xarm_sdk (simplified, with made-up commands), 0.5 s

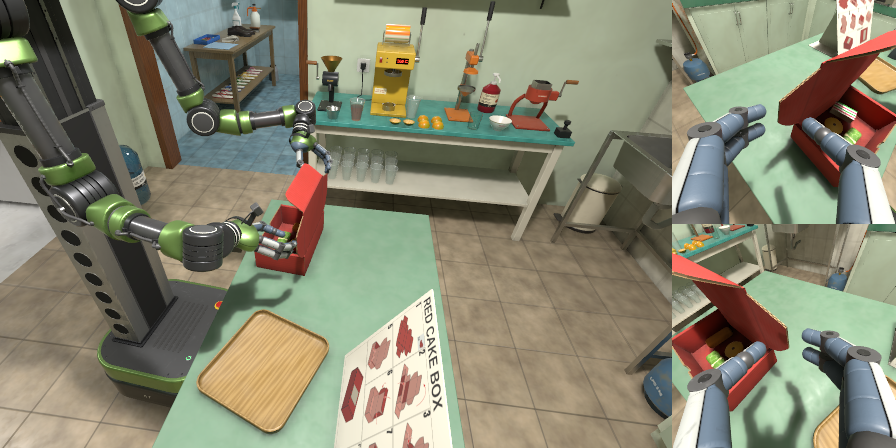R 587 -151 969, 64 58 -50, 67 -74 0, 39, tips 0 -29 145, 12 28 146, -12 28 147. L 586 220 969, 64 -58 -50, -67 -74 0, 40, tips 0 29 146, 12 -28 147, -12 -28 147. Base. Camera 822 -775 1534, -13 78 -61, 98 20 4
right.set_servo_cartesian([586.7, -150.7, 968.7, -180.0, -59.8, 42.1])
right.set_gripper_position(265)
right.move_thumb(0.0, -28.8, 145.4)
right.move_index(11.5, 27.7, 146.5)
right.move_middle(-11.5, 27.7, 146.7)
left.set_servo_cartesian([586.4, 219.9, 968.7, -179.8, -59.9, -42.3])
left.set_gripper_position(269)
left.move_thumb(0.0, 29.1, 145.6)
left.move_index(11.5, -27.7, 146.8)
left.move_middle(-11.5, -28.2, 146.8)
base.move(0.0, 0.0, 0.0)

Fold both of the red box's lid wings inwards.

right.set_servo_cartesian([588.9, -150.5, 966.8, -179.9, -59.8, 42.0])
right.set_gripper_position(269)
right.move_thumb(0.0, -29.1, 145.8)
right.move_index(11.5, 27.7, 146.3)
right.move_middle(-11.5, 27.3, 146.6)
left.set_servo_cartesian([588.1, 219.5, 968.0, -179.7, -59.7, -42.4])
left.set_gripper_position(271)
left.move_thumb(0.0, 29.4, 145.5)
left.move_index(11.5, -27.6, 147.0)
left.move_middle(-11.5, -28.1, 146.1)
base.move(-0.1, 0.0, 0.0)
